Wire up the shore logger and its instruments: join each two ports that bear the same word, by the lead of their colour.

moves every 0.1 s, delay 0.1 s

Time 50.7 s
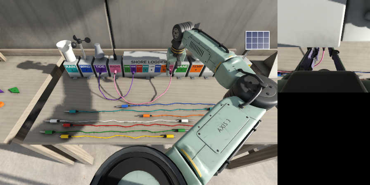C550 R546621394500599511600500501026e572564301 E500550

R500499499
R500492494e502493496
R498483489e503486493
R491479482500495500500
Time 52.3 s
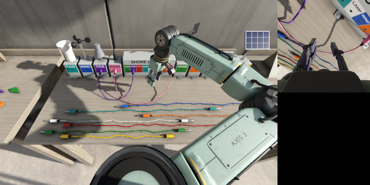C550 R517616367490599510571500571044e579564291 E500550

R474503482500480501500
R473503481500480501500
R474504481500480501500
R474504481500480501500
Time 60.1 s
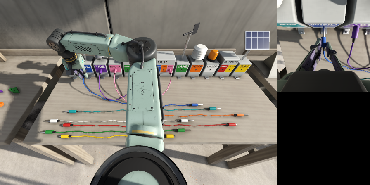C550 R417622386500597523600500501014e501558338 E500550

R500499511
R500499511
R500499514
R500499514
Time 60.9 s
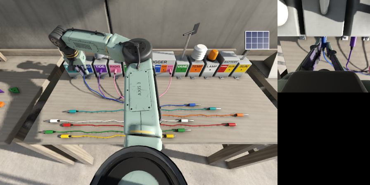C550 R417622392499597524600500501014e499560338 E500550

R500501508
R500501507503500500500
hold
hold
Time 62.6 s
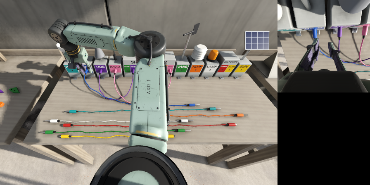C550 R430613384502597523599500489034e515552335 E500550

R555503484498517500500e547494486
R556504484497517500500e546495484
R554504484497516500500e543496482
R555504484498517500500e544497479
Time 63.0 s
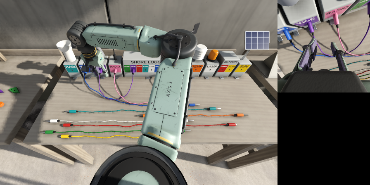C550 R452614377506598519594501467044e533549329 E500550

R555504484498517501500e542497477
R556504484498517501500e541497474
R554504485498517500500e538498473
R554504485498517500500e537499471
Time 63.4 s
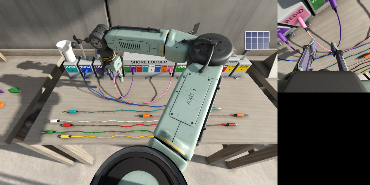C550 R474615371509598516584501446044e551548318 E500550

R554503484498517501500e536498468
R555503484498516501500e535498465
R555504484498517501500
R554504484498517501500
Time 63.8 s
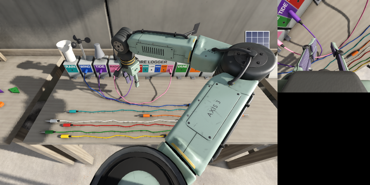C550 R497616365511599511569501428044e565548304 E500550

R555504484498517501500e528502462
R554503484498516501500e524499461
R554504484499516500500
R553504484499516501500
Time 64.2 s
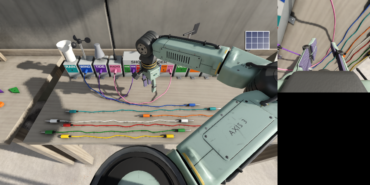C550 R519618358511599507550500413044e576549288 E500550

R555504484499517501500e518503460
R554503484499517501500e514501462
R554503484499517501500e512502463
R555504484499517501500e510504465
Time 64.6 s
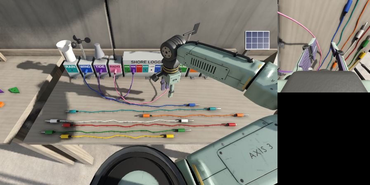C550 R541619352510599503528500404044e583550272 E500550

R554505485499516501500e508504467
R549507486500515501500e506505472
R541510488500513501500e505507478
R528514492500508500500
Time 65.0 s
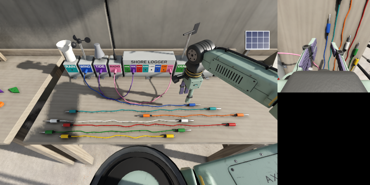C550 R562622346508600500506500400044e586553260 E500550

R515515496
R505511499
hold
hold
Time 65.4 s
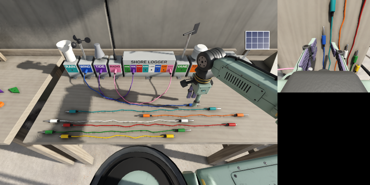C550 R568627345508600500501500400044e587555258 E500550

hold
R499505500500501500478
R499511500500502500500
R499516501
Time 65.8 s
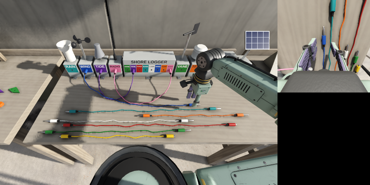C550 R568628345508600500500500400042e587556259 E500550

R499516501500501500500
R499513500
R500508500
R501506500
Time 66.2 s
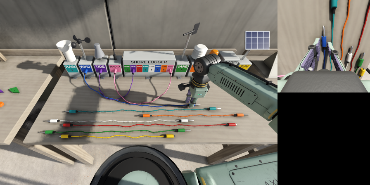C550 R567634345508600500499500400022e588559259 E500550

R500504500
R500502500
hold
R500501500500500500478
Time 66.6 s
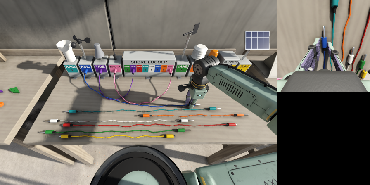C550 R567635345508600500499500400022e588560259 E500550

Re499496501
hold
R500501499
hold
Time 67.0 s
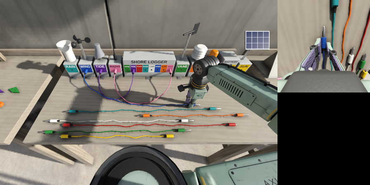C550 R567635345508600500499500400014e588559260 E500550

hold
hold
hold
hold
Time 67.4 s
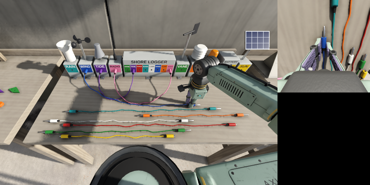C550 R567635345508600500499500400014e588559259 E500550

hold
R500490500500499500500
R500480500500496500500
R499473501500490499500
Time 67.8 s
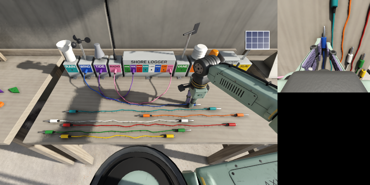C550 R567631345508600500501500400013e587557259 E500550

R497473502500485500500
R493474506500481500500
R490476508500480500500e497490506
R485480511500479500500e496491512
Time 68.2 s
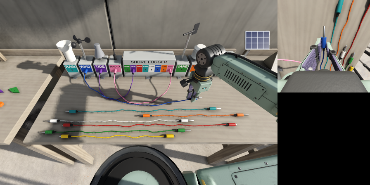C550 R565621347508600502525500403013e586553259 E500550

R482485513500480500500e497494513
R480491515500480500500
R479494516500480500500
R478497516500480500500
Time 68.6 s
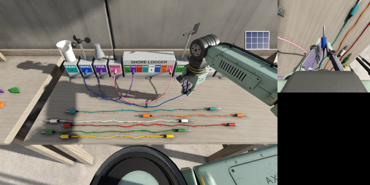C550 R557616352508600504552500415013e585552265 E500550

R478499516500480500500
R477500517500480500500
R477500517500480500500e495502521
R478500516500480500500e494501520
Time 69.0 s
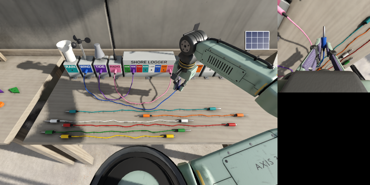C550 R548616359506600506574500432013e584554274 E500550

R478500516500479501500e494502520
R478500516500480501500
R478500517501480500500
R478501518501480500500
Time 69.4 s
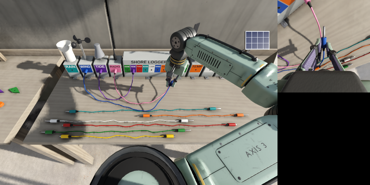C550 R539616366504600508590500457013e581555282 E500550

R480502518500480500500
R482503519500480500500
R483505521500480500500e490505522
R486508523500481500500e489505522
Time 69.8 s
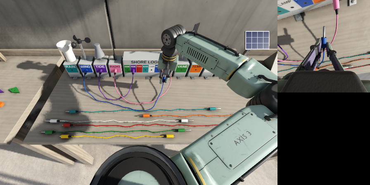C550 R531617374501600508599500484013e577558292 E500550

R490510524500483500500
R494511523501489500500
R497510519
R499507511501499500500
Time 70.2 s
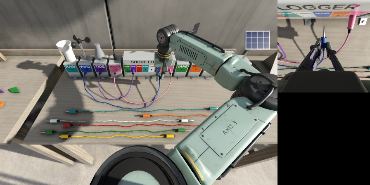C550 R528621383500600508600500501013e573561299 E500550

hold
hold
R500499500
hold
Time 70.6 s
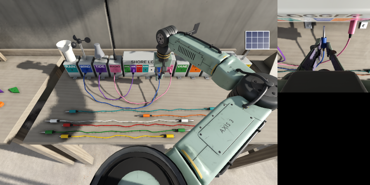C550 R528622384500600509600500501013e573562300 E500550

R500499503
R500499506
R499500509
R499500511
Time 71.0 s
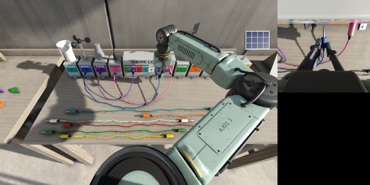C550 R527622386500600508600500501013e572562302 E500550

R500500511
R500500511
R501500512
R501500512e493498509
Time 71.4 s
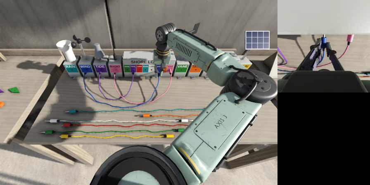C550 R527622390500600508600500501013e569563305 E500550

R500500513
R500500512
R500500513503500500500
R501500513504500500500
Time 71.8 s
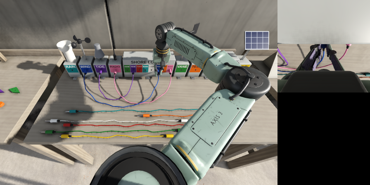C550 R527622393500600507600500501013e567563308 E500550

R501500511504500500500
R500500509504500500500
hold
R500500508
hold
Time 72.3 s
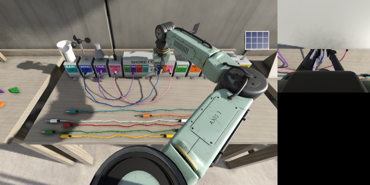C550 R527622395500600508600500502013e567563308 E500550

hold
R500500504502501500500
R500499501500500500512
hold
R500500500500500500500
hold
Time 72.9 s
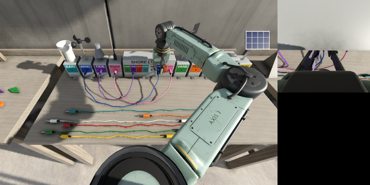C550 R527622394500600508600500502026e567563308 E500550

R501499499
R501491495
R502483489500501500500
R509479481500505500500e511485482
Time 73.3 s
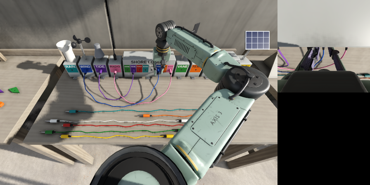C550 R528618392500600508600500501026e568561306 E500550

R518482475500510500519
R525488474500516500500
R527495475499519500500
R528501477499520500500
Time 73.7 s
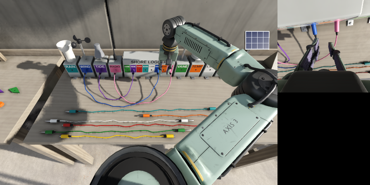C550 R537613383502600508598500482037e575557296 E500550

R530504476500520500500e515496471
R530504477500520500500e513495472
R531504477500520500500e512496472
R530504477499520500500e511499473
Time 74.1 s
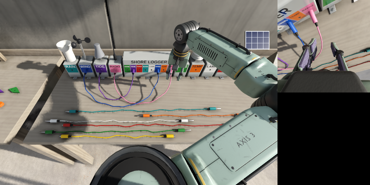C550 R549615373504600508589500455045e580556285 E500550

R530504476499520500500e510499473
R529504477499520500500e509499473
R530504477500520500500e508498473
R530504477500520500500e507498473
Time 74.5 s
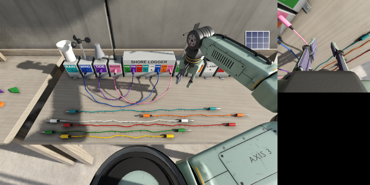C550 R561616364506600506573500431045e584555273 E500550

R530504477500520500500e506499474
R529504477500520500500e505500475
R529504477499520500500e504499477
R529504478499520500500e503498478
